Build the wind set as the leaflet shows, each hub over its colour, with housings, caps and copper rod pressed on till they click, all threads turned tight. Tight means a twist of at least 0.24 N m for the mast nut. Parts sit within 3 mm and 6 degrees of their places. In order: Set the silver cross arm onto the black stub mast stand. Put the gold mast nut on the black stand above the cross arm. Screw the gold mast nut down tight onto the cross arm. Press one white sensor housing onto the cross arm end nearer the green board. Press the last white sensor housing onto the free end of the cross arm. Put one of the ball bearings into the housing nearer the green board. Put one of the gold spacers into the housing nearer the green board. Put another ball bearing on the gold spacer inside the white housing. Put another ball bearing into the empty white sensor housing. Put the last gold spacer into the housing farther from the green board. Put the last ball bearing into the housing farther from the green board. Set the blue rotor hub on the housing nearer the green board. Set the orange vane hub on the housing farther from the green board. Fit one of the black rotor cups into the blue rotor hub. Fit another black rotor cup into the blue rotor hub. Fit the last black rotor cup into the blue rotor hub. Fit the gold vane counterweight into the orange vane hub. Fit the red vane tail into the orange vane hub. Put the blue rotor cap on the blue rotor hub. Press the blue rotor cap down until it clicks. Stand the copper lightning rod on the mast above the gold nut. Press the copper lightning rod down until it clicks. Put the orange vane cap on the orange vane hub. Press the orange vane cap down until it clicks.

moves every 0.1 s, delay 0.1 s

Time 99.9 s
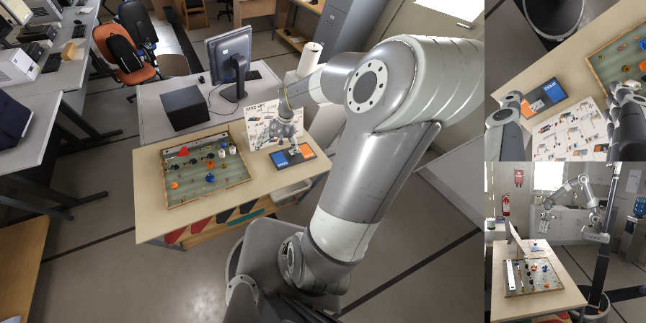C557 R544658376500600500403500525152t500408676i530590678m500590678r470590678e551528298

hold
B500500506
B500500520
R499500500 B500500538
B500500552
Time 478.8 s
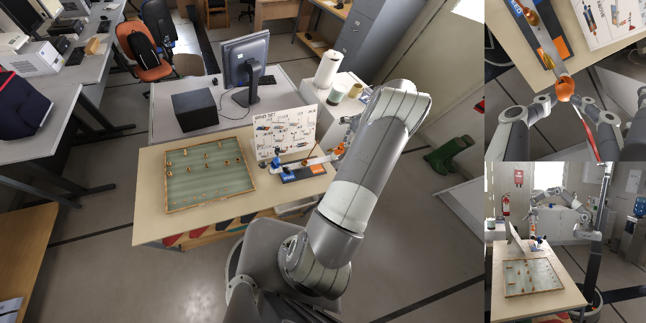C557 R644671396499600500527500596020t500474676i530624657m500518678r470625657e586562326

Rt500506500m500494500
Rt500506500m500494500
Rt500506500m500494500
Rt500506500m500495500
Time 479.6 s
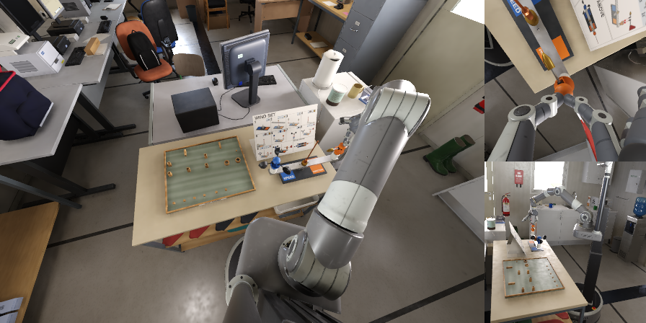C557 R644672396500600501527500596000t500486676i530624657m500506678r470625657e587563326

R500515499t500505498i500498502m500494498r500498501
R499517499t500507497i500495504m500489496r500494505
R499519498t500509496i500493506m500488495r500493506
R499520498i500492506r500492506
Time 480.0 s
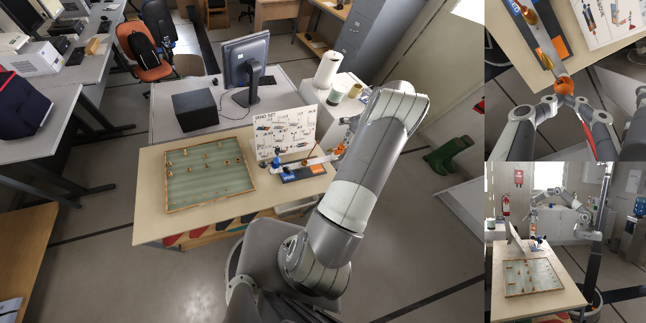C557 R644672397500600501527499596000t500486676i530621659m500506677r470621660e587563327

R499521499i500492506r500492506
Ri500492506r500492506
R499516499i500492505r500492505
R499510499i500492505r500492505
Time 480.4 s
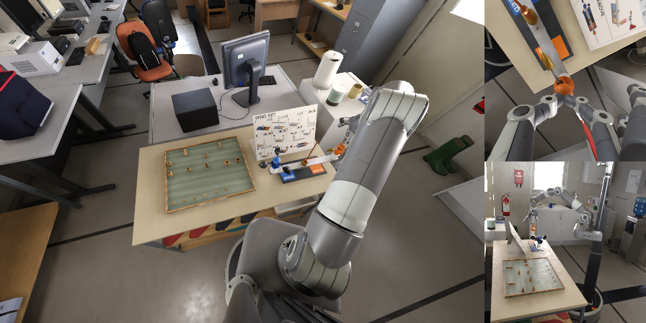C557 R644672397500600501527499596000t500486676i530612666m500506676r470612667e588563327

R500504499i500492505r500492505
R500498498i500492504m500489496r500492505
R500496499i500492504r500492504
Ri500493504r500496502
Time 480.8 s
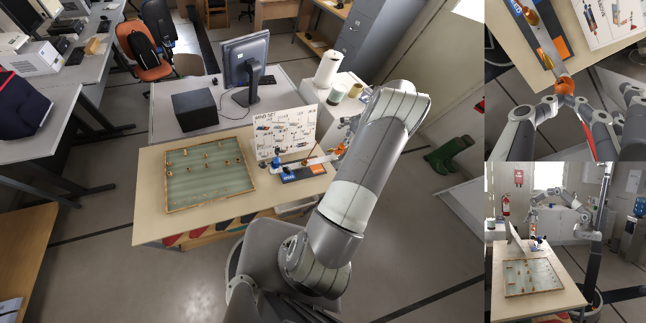C557 R644672395499600500527500596000t500487675i530602672m500506677r470602673e587563326

Rr500497501
Ri500495503r500497501
hold
R499496500t500502499i500502499m500496498r500503499
